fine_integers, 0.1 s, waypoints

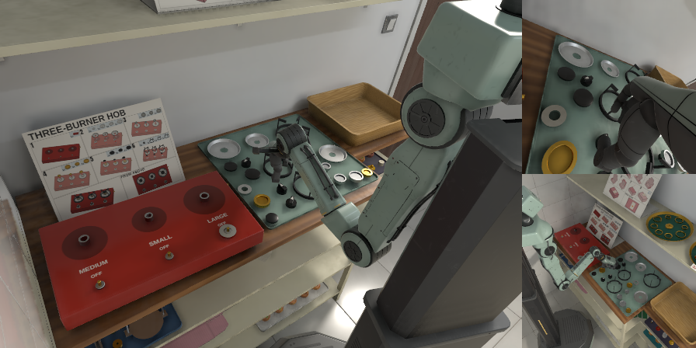R 526 137 90, -1 0 -100, 98 -20 -1, 33, tips 21 20 132, 21 92 134, 8 52 89, -13 48 80. Base. Camera -385 467 909, 72 -23 -65, -22 -97 9
52589,13695,9003,-24289,-19782,124,3267,2111,2035,13191,2110,9180,13353,780,5242,8929,-1326,4844,7954,0,0,0

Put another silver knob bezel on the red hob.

59260,7025,9003,-24928,-19074,30,3272,2109,2023,13267,2128,9184,13378,781,5275,8834,-1324,4843,7965,28,0,9
